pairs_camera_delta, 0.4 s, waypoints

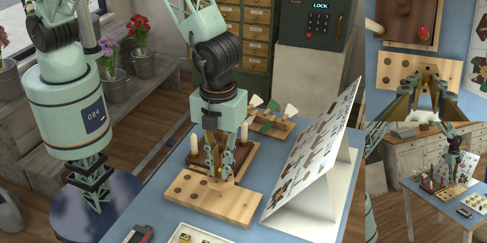R 102 127 1026, 8 81 58, 87 23 -44, 18. Camera 1666, -7 -81 -58

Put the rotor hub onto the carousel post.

position x=-4 y=-162 z=-15 rotation rx=+0.2 ry=-0.1 rz=+0.1 grip=-9
